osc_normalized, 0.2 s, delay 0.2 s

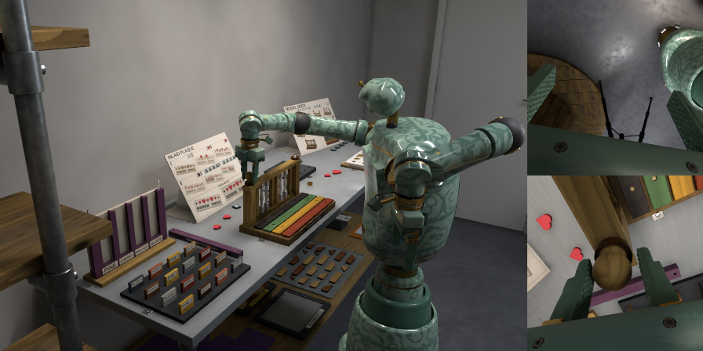R 579 -63 224, 1 0 -100, -75 66 -1, 43. L 175 564 275, 0 1 -100, 0 -100 -1, 110. Base. Camera 484 1562 839, 3 -94 -35, -100 -3 0

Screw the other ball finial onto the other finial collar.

[0.000, -0.024, 0.169, 0.000, 0.001, 0.027, 0.22, 0.000, 0.000, 0.000, 0.000, 0.000, 0.000, -1.00, 0.000, 0.000, 0.000]
